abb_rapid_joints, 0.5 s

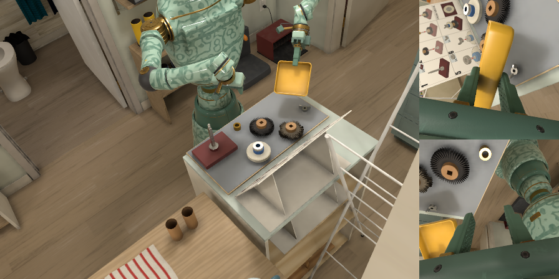R joints 97 33 -75 83 157 -125 -31, 483 -132 1135, -26 31 -91, -76 -65 0, 45. L joints 80 66 -71 125 -117 56 -94, 490 166 1101, 50 -58 -64, -41 49 -77, 29. Torso joints 353. Base. Camera 1419 -640 2113, -61 24 -76, 52 84 -15
T_ROB_R: MoveAbsJ [97.5,33.1,-74.7,82.7,157.3,-125.4,-31.0], vmax, fine, tool0;
T_ROB_R: g_MoveTo 44.9;
T_ROB_L: MoveAbsJ [80.3,65.6,-71.0,124.9,-116.7,55.9,-93.8], vmax, fine, tool0;
T_ROB_L: g_MoveTo 28.9;
Set_torso [352.9];
Set_base [0.0,0.0,0.0];

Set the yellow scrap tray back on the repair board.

T_ROB_L: MoveAbsJ [81.1,59.0,-71.9,126.0,-125.3,59.2,-85.6], vmax, fine, tool0;
T_ROB_L: g_MoveTo 19.3;
Set_base [1.5,38.5,0.0];
